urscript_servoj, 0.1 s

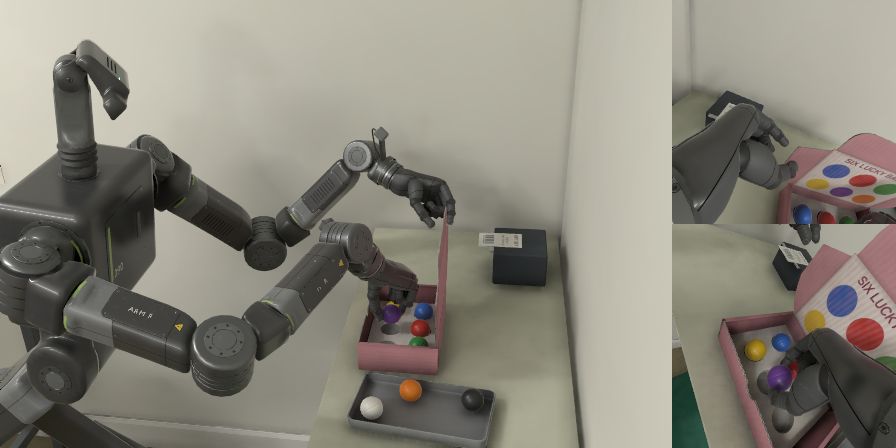R joints 79 8 -70 79 55 -68 28, 555 104 863, -4 5 -100, 77 64 0, 20, tips 15 23 124, 15 71 126, 6 45 62, -11 42 56, -22 42 51. L joints 43 21 9 96 46 -74 47, 633 272 975, 37 -78 -49, -90 -43 0, 12, tips 15 -28 124, 15 -66 126, 7 -43 74, -10 -40 66, -21 -39 59. Torso joints 210. Base. Camera 746 -1181 1727, -19 87 -46, 98 19 -5
servoj([1.3704, 0.1339, -1.2190, 1.3728, 0.9656, -1.1835, 0.4843]) # right
rq_move(201) # right
set_thumb([0.015, 0.023, 0.124]) # right
set_index([0.015, 0.071, 0.126]) # right
set_middle([0.006, 0.045, 0.062]) # right
set_ring([-0.011, 0.042, 0.056]) # right
set_little([-0.022, 0.042, 0.051]) # right
servoj([0.7583, 0.3611, 0.1609, 1.6682, 0.8058, -1.2983, 0.8270]) # left
rq_move(223) # left
set_thumb([0.015, -0.028, 0.124]) # left
set_index([0.015, -0.066, 0.126]) # left
set_middle([0.007, -0.043, 0.074]) # left
set_ring([-0.010, -0.040, 0.066]) # left
set_little([-0.021, -0.039, 0.059]) # left
set_torso([0.210])
set_base([0.000, 0.000, 0.0000])

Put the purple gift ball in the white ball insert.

servoj([1.3476, 0.1322, -1.2328, 1.3682, 0.9440, -1.1558, 0.4889]) # right
rq_move(242) # right
set_thumb([0.016, 0.032, 0.123]) # right
set_index([0.016, 0.061, 0.124]) # right
set_middle([0.006, 0.044, 0.063]) # right
set_ring([-0.010, 0.042, 0.056]) # right
servoj([0.7589, 0.3614, 0.1608, 1.6696, 0.8062, -1.2994, 0.8277]) # left
rq_move(222) # left
set_thumb([0.014, -0.027, 0.125]) # left
set_middle([0.007, -0.044, 0.073]) # left
set_little([-0.022, -0.039, 0.060]) # left
set_base([0.000, 0.000, 0.0002])
